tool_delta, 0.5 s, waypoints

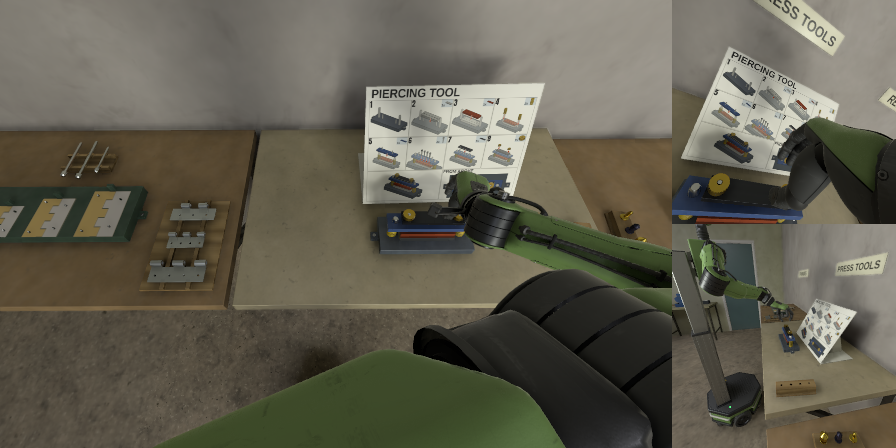R 255 575 399, -4 97 25, 34 -22 92, 40, tips 15 19 124, 23 74 125, 6 74 125, -10 40 66. Base. Camera 762, 0 86 51, 100 0 0

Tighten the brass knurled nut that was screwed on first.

R558493491525498435501t500500500i501500499m500501501r500500500 B500500500
